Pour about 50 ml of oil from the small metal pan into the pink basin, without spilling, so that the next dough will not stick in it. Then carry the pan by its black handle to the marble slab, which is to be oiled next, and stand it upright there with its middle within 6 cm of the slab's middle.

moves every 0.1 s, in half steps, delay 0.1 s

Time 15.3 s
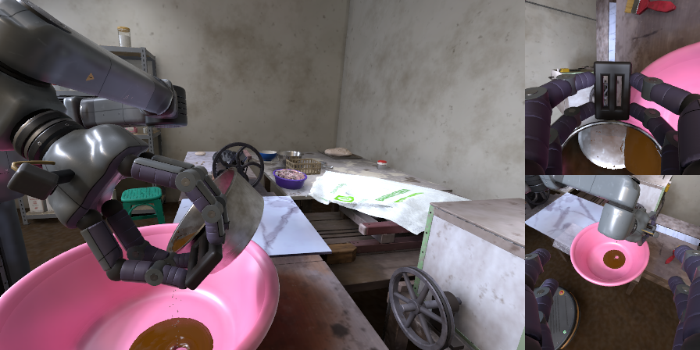C514 R398479293564558550564496423151t522413676i522587676m478587676r478413676e281520265 L487538316578562494438577488040t522529675i522470675m478470676r478530675e441502426

hold
hold
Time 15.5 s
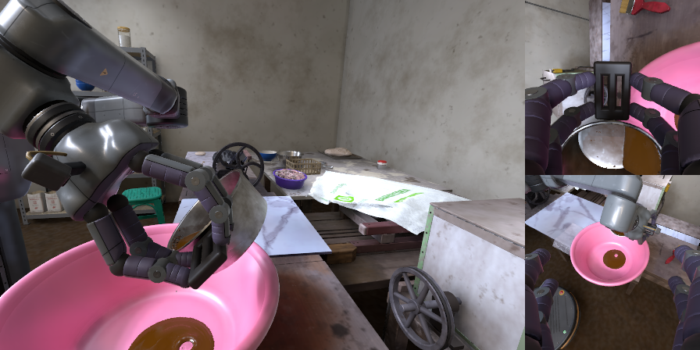C514 R398479293564558550564496423151t522413676i522587676m478587676r478413676e281520265 L488538316575565493434575488040t522529675i522470675m478470676r478530675e441502427

hold
hold
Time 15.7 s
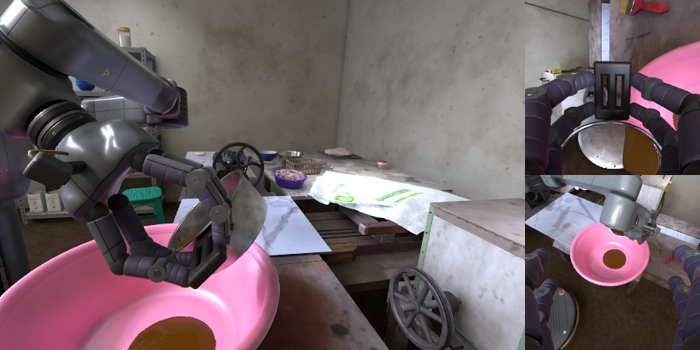C514 R398479293564558550564496423151t522413676i522587676m478587676r478413676e281520265 L488538316575565493434575488040t522529675i522470675m478470676r478530675e441502427

hold
hold
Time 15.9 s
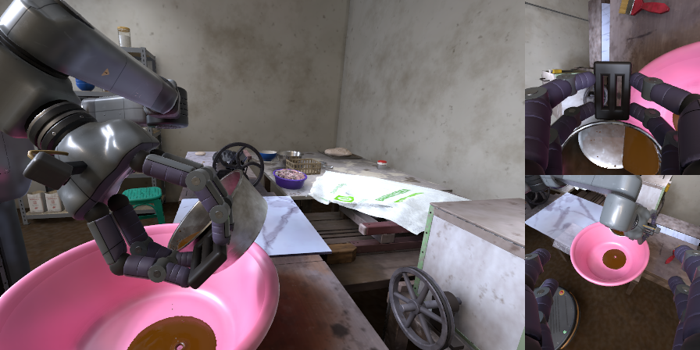C514 R398479293564558550564496423151t522413676i522587676m478587676r478413676e281520265 L488538316576565493434575488040t522529675i522470675m478470676r478530675e441502427

hold
hold
